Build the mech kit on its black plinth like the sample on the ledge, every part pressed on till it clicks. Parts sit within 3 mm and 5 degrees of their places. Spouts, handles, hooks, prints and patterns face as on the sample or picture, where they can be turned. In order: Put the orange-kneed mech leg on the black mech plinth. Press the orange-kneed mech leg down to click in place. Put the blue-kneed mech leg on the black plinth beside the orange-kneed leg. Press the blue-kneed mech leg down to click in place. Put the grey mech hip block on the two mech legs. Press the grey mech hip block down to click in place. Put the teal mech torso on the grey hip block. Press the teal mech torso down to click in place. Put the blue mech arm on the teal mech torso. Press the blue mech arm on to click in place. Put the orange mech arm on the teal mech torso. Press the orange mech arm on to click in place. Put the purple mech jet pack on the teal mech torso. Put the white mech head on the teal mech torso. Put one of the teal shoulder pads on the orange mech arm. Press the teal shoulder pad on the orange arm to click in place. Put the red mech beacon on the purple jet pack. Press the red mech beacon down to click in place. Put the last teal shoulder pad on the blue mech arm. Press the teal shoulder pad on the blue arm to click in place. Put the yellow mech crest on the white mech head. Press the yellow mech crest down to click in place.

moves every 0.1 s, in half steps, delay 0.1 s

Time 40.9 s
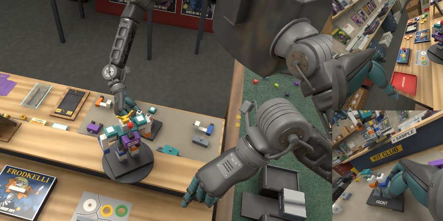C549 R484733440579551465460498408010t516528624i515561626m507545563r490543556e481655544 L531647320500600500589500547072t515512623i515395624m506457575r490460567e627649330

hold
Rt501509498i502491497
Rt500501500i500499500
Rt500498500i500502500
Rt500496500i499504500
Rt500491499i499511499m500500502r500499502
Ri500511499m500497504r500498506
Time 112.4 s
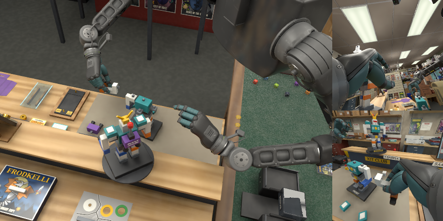C549 R455707457552581473479482404004t515534624i515562625m507545563r490543556e485644558 L520672400423521560535593512030t515485625i516423625m506457575r490460567e650674379

R552398465476494496500 L518488591540466508500i500501500e522476684
R554402465475494495500 L515488591540466508500t500496499i500505499m500500499e511456683
R559406467472492494500 L510488585538470508500t500499501i500499500m500500499e498450660
R562412462469492494500 L499488571532474507500t500499501m501500500e487458617
R568420460466492494500 L484486547525480505500m500500501e484480565
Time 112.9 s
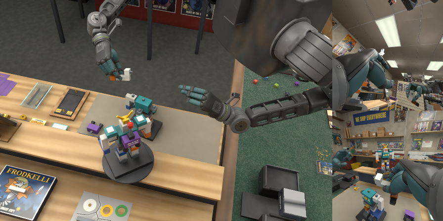C549 R470681447557572460484462409004t515534624i515562625m507545563r490543556e487638563 L523668421407497537519583553026t515482624i516425625m506457574r490460566e655667424

R574430457464492491500 L479488528517488504500e483498530
R581452457461490491500 L486492511507494502500e489504509
R585476456460490492500
R583498460460490492500
R574506467465490492500
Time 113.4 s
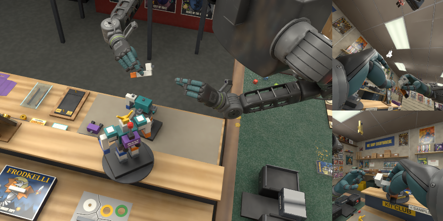C549 R490667436564552444487435425004t515534624i515562625m507545563r490543556e490644563 L520666426404491528512577563027t515483625i516424625m506457575r490460566e652665434

R556498477474492493500
R537488485482496497500
R518492493
hold
R500500500
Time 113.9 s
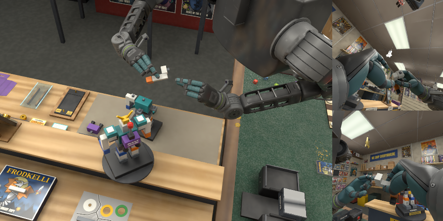C549 R501666431569539439487423437004t515534624i515562625m507545563r490543556e494655559 L520666426405491529512577562027t515483625i516424625m506457575r490460566e652665434

hold
L497498503
L489496509501500502500e494512492
L480492517e489520486
L474488522501500502500e484524487
L468486524e480524491
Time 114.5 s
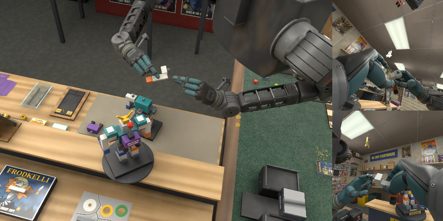C549 R501666431569539439487423437004t515534624i515562625m507545563r490543556e494655559 L517665428405490528511577563027t515483625i516423625m506457575r490460566e651667432

L468488524e476522496
L470488520e477518503
L476490515e481512505
L485494510e487508503
L494498505e494502502
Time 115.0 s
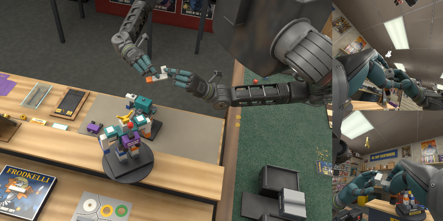C549 R501665431569539439487423437004t515534624i515562625m507545563r490543556e494655559 L510661433405490528511577563027t515482625i516423625m506457575r490460566e645672432

L498500501e498502501
hold
hold
Lt500494500i500505500
hold
Lt500494500i500505500
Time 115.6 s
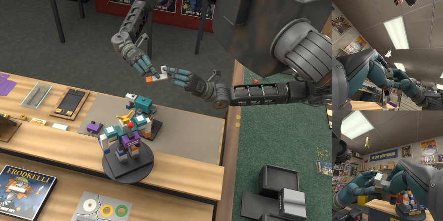C549 R501666431569539439487423437004t515534624i515562625m507545563r490543556e494655559 L509661433405490528511577563024t515480625i516426626m506457575r490460566e644673432

Lt500495500i500505500
Lt500495500i500505500
Lt499495500i499500500
Lt499495500
Lt500495500
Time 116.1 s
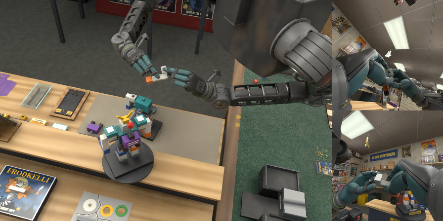C549 R501666431569539439487423437004t515534624i515561625m507545563r490543556e494655559 L509661433405490528511577563014t515472625i515429626m506457575r490460566e644673432

Lt500495500
Lt500495500
Lt500495500
Lt500495500
Lt500498499i500503499
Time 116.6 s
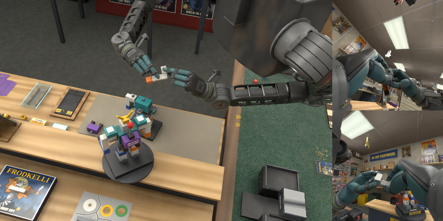C549 R501666431569539439487423437004t515534624i515561625m507545563r490543556e494655559 L509661433405490528511577563008t515465625i515428626m506456575r490460566e644673432

Lt500493497i501510498m500500498r500499499
Lt501487495i502517496m500500497r500500497
Lt502483494i503519496m500500497
Li502517496m500500497r500500497
Lt502483494m500500497r500500497
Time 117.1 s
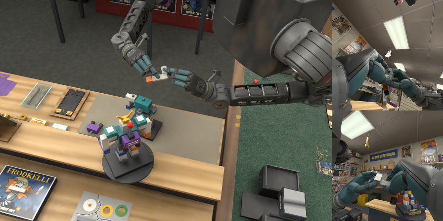C549 R501666431569539439487423437004t515534624i515561625m507545563r490543556e494655559 L509661433405490528511577563006t515464624i516431625m506456572r490460563e644673432

Lm500500497r500500497
Lm500500497r500500497
hold
Rt502511497i502489497 Lm500500497r500499497
Rt500503499i500497499
Rt500498500i500501500 Lm500500497
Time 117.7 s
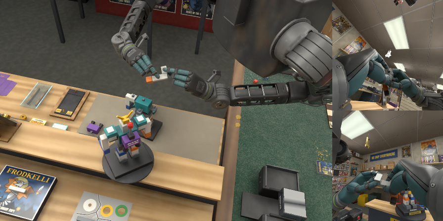C549 R501666431569539439487423437004t515534624i515562625m507545563r490543556e494655559 L509661433405490528511577563006t515464624i515431625m506456567r490460558e644673432

Rt500497500i500504500 Lm500499497r499499499
Rt500493500i500507500m500500501r500500501
Rt500487500i500512500m500498504r500499505
Rt500490500i499508500m500498508r500497506 Lr500499499
Ri500504500m500498508r500498507
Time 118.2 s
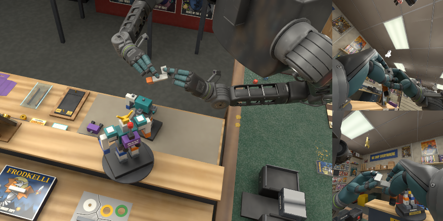C549 R501666431569539439487423437016t515526625i515569625m507545564r490542557e494655559 L509661433405490528511577563006t515464624i515431625m506455563r489458556e644673432

Rt500499500m500500506r500499505
Rm500501504r500500504
hold
hold
R498500501
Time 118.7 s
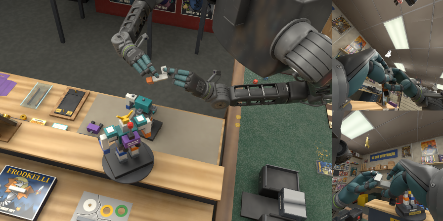C549 R501666431569539439487423437023t515520625i515573625m507544574r490540566e494655559 L509661433405490528511577563006t515464624i515431625m506455563r490457555e644673432

R494498505
R487492513
R477486522
R469482528
R464480532
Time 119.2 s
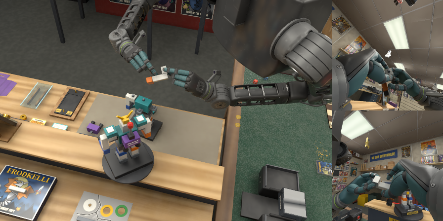C549 R498664434569539439487423437023t515520625i515573625m507544574r490540566e494653560 L509661433405490528511577563006t515464624i515431625m506455563r490457555e644673432

R467482530
R477486522
R486492511
R494496505
hold
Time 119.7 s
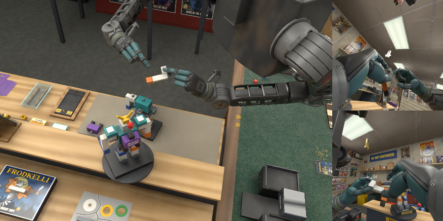C549 R491660440569539439487423437023t515520625i515573625m507544574r490540566e493648564 L509661433405490528511577563006t515464624i515431625m506455563r490457555e644673432

hold
R495504507500506510500
R487510513501512523500
R478518523501518536500
R469524531502522543500 L500498503501502502500
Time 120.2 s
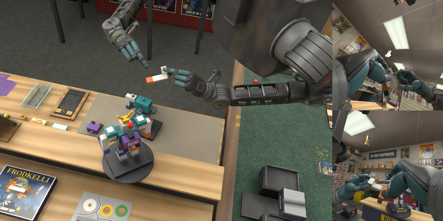C549 R489662442561546435492422437023t515520625i515573625m507544574r490540566e494645566 L509661433405490528511577563006t515464624i515431625m506455563r490457555e644673432

R464530535503526547500 L504494507501510507500
R461534537502528550500 L507490518499522514500e494526458
R459538539502528550500 L510486525495534519500e488534445
R456540541502526550500 L511482529493542524500e481538436
R455540543502526550500 L513486528491550520500e473544411
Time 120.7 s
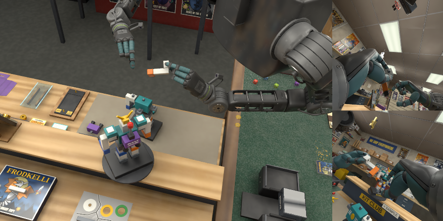C549 R478671451520565427510424435023t515520625i515573625m507544574r490540566e498628575 L511658438413481545514579560006t515464624i515431625m506455563r490457555e643677425

R454540538501526548500 L513490523490554516500e465548386
R457540536501524546500 L516496516488556510500e462542381
R458538534502522543500 L515498511485556507500e460530398
R467530530502518534500 L516504507482556500500e460518417
R477524522502514524500 L515510503479556494500e460512414
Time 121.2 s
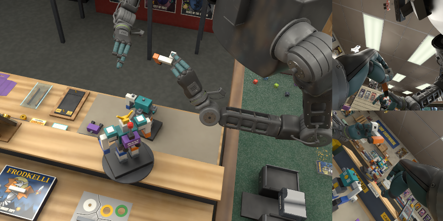C549 R465681461477566428524433430023t515520625i515573625m507544574r490540566e497611576 L516656445448480583529587539006t515464624i515431625m506455563r490457555e634687399

R486514511501508514500 L515516496475554489500
L512520493473550483500
L511526491471546477500
L510530490467542473500
L508532488465536470500
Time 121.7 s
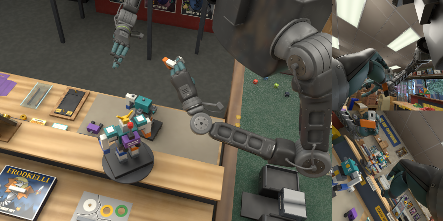C549 R462684463468564430527436428023t515520625i515573625m507544574r490540566e497611576 L522663446490507599551586499006t515464624i515431625m506455563r490457555e622687371

L505534488462532467500
L504536489461524462500e445446402
L501538489460518461500e445440411
L498540488458510459500
L494542489458504459500
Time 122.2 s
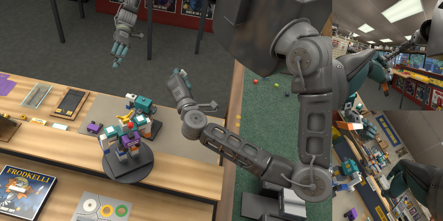C549 R462684463468564430527435428023t515520625i515573625m507544574r490540566e497611576 L524674443521539590570558458006t515464624i515431625m506455563r490457555e608675345

L491540489458496459500
L488538489458490459500
L487536490458484462500
L485536491458478462500
L482534494461472465500
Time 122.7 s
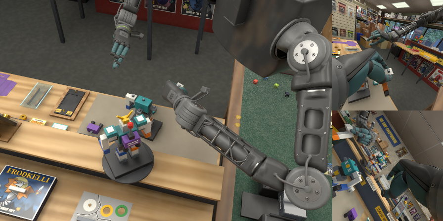C549 R462684463468564430527435428023t515520625i515573625m507544574r490540566e497611576 L522686440534560572586511450006t515464624i515431625m506455563r490457555e595661332

L481532495460466468500
L478528495461462472500
L476526496465456477500
L475522498468452480500
L476518499469448484500
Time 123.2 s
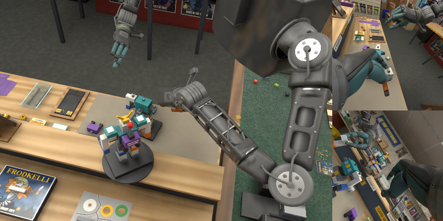C549 R462684463468564430527436428023t515520625i515573625m507544574r490540566e497611576 L517694438529574561596475484006t515464624i515431625m506455563r490457555e585660333

L474512500471446490500
L474510503473446496500
L475508505476444499500
L478506505477444503500
L478504502481444508500
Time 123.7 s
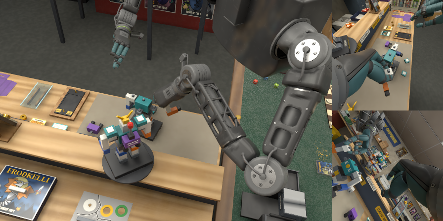C549 R462684463468564430527436428023t515520625i515573625m507544574r490540566e497611576 L509697438506586551588472537006t515464624i515431625m506455563r490457555e575669344

L480502501483444514500e466532559
L482502500486442517500e470528558
L482502497485444520500e475526557
L486504493489450522500e485522548
L490506488491456523500e494518536
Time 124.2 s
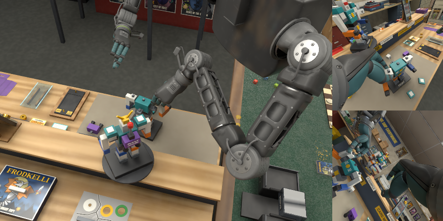C549 R462684463468564430527436428023t515520625i515573625m507544574r490540566e497610576 L503698437472590534561489579006t515464624i515431625m506455563r490457555e567677359

L493508485492466519500
L495508488496476514500
L499504493499486508500
L499502496498494504500
hold
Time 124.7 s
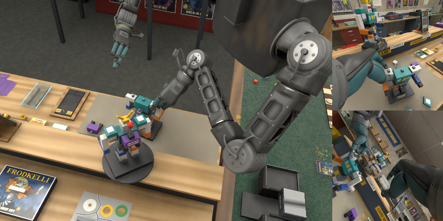C549 R462684463468564430527436428023t515520625i515573625m507544574r490540566e497611576 L501699434454586522541499591006t515464624i515431625m506455563r490457555e567680365

L500500500
L501498502
L501496504500500497500
L501494507502498496500
L499494508501498494500
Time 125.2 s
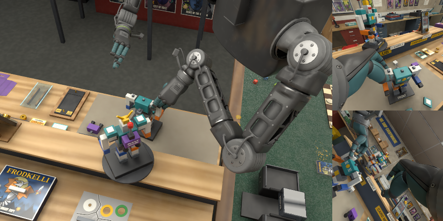C549 R462684463468564430527436428023t515520625i515573625m507544574r490540566e497611576 L501699434454586521540499591006t515464624i515431625m506455563r490457555e567681365

L499494508501498494500e498508517
L499498506e505508512
L503504503
L500506500
L500506500
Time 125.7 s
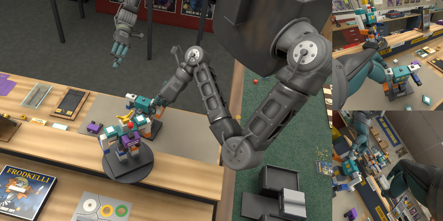C549 R462684463468564430527436428023t515520625i515573625m507544574r490540566e497610576 L501698436457588521539498592006t515464624i515431625m506455563r490457555e567682369

hold
hold
hold
L499502498
L500502497
L500504497
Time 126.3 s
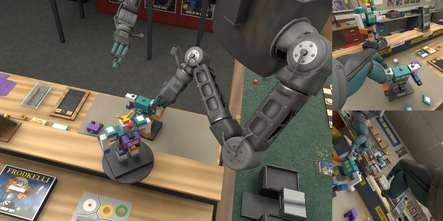C549 R462684463468564430527436428023t515520625i515573625m507544574r490540566e497611576 L501699435456588521539498592006t515464624i515431625m506455563r490457555e567682369

L500506500
L500508500
L500508500
L500508500
L500508500502500499500
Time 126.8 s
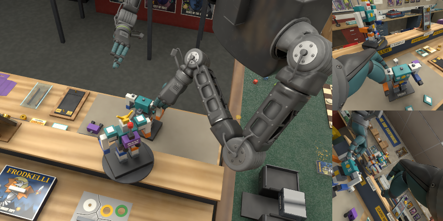C549 R462684463468564430527436428023t515520625i515573625m507544574r490540566e497611576 L501701435456588521539498592006t515464624i515431625m506455563r490457555e568682368

hold
hold
hold
Lt500492497i501509498
Lt500501500i500501500
Lt500502500i500498500
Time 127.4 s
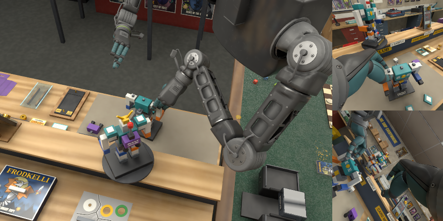C549 R462684463468564430527436428023t515520625i515573625m507544574r490540566e497611576 L501702435457588521539497592006t515464624i515431625m506455563r490457555e568683368

Lt500503500i500496500
Lt500513500i500492500m500501503r500501503
Lt500513500m500500506r500502506
Lt500509500i500499500m500500506r500502508
Li500505500m500500506
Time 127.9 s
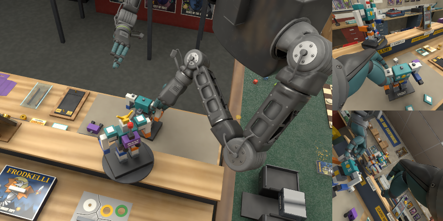C549 R462684463468564430527436428023t515520625i515573625m507544574r490540566e497611576 L501702435457588521539497592021t515476625i515423626m506456566r490458558e568683368

L500500497m500501505r500500504
L498500494m500501504
L498494494m500500502r500500502
L500482503m500500502
L504470507497508500500
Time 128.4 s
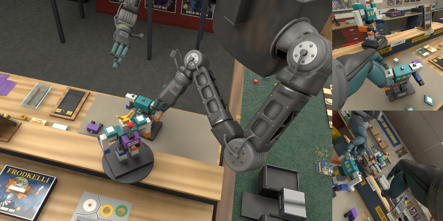C549 R462684463468564430527435428023t515520625i515573625m507544574r490540566e497611576 L501701434457588521539497592022t514479624i515427626m506457573r490459565e568682368

L504462507493520495500e479484487
L505468503487536490500e474474472
L505484503481546487500e475470464
L509496508473550486500e473468468
L512500511467550486500e467468478
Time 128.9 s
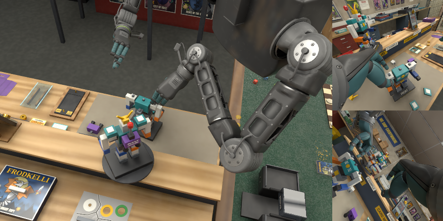C549 R462684463468564430527435428023t515520625i515573625m507544574r490540566e497611576 L502695436467592522559502581022t514479625i515428626m506457574r490460566e563678363

L509502511463546484500e461470491
L508504509465538482500e459474503
L508504509469528484500
L504506507474520488500
L501506504484512493500
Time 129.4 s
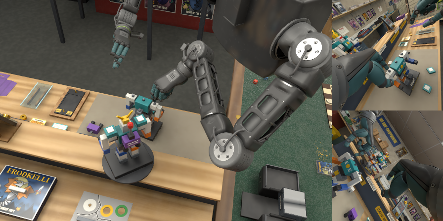C549 R462684463468564430527436428023t515520625i515573625m507544574r490540566e497610576 L506696438485599502585512551022t514479625i515428626m506457574r490460566e554671362

L500504500493504495500
hold
hold
hold
L497500500
L497502500
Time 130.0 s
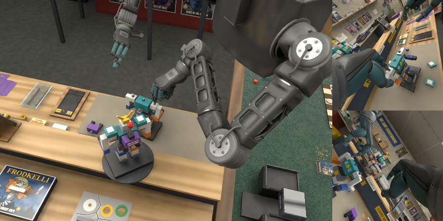C549 R462684463468564430527436428023t515520625i515573625m507544574r490540566e497610576 L506696438489599495588512546022t514479625i515428626m506457574r490460566e552670363

L499506498
L499510498
L502512499
L503514497
L506520498i501502500
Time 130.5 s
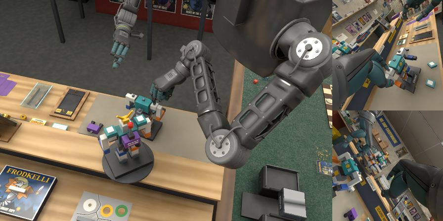C549 R462684463468564430527436428023t515520625i515573625m507544574r490540566e497610576 L505697438489599495588512546022t514479625i515426626m506457574r490460566e552670363

L506522498
L506522498i501503500
hold
Li501504500
hold
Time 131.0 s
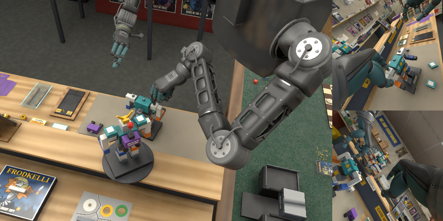C549 R462684463468564430527436428023t515520625i515573625m507544574r490540566e497611576 L505698437487599495588514546022t514479625i515426625m506457575r490460566e553670363

hold
L507524499
L510526500i500504501
L513528500i500505501
L513530500
Li501507500
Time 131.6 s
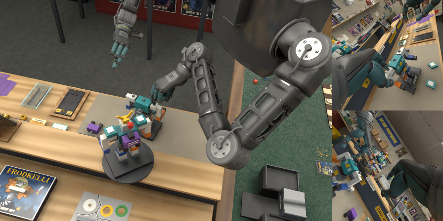C549 R462684463468564430527436428023t515520625i515573625m507544574r490540566e497611576 L505698438486599495588515546023t514479625i514424625m506457575r490460566e553670363

Li501508500
Li501509500
hold
Li502509500
L512534498i502510500
L513538497
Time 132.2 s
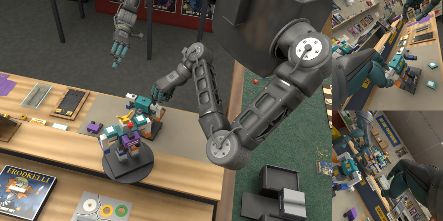C549 R462684463468564430527436428023t515520625i515573625m507544574r490540566e497611576 L505699437485599495588516546023t514479624i515425626m506457575r490460566e553670363

L513542497i501510499
L513546497
Li501510499
L516544497i501510500
L516544497e511504494
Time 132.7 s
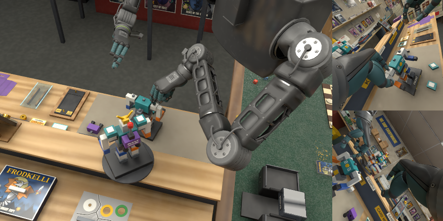C549 R462684463468564430527436428023t515520625i515573625m507544574r490540566e497611576 L505699437483598495587517546022t514479624i515426624m506457575r490460566e554671362

Li501511500
hold
hold
L510534497i502512501
L504522499
L500508500
